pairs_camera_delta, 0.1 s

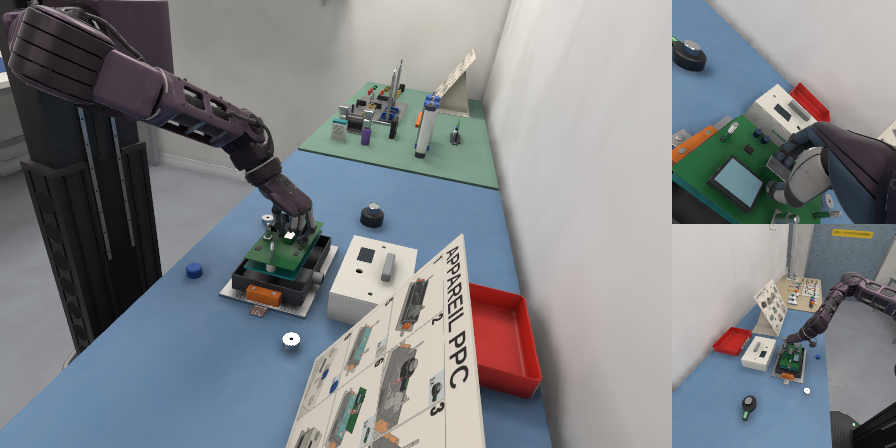R -81 18 765, -11 86 50, 96 23 -18, 24, tips 13 20 104, 20 56 105, 6 57 105, -8 34 56, -17 33 50. Base. Camera 1358, 11 -86 -50

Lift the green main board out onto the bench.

position x=+0 y=+0 z=+0 grip=-7 thumb thumb_x=+0 thumb_y=+4 thumb_z=+0 index index_x=+0 index_y=-4 index_z=+0 middle middle_x=+0 middle_y=-4 middle_z=+0 ring ring_x=+0 ring_y=+0 ring_z=+0 little little_x=+0 little_y=+0 little_z=+0 | base forward=+0 left=+0 turn_left=+0.0
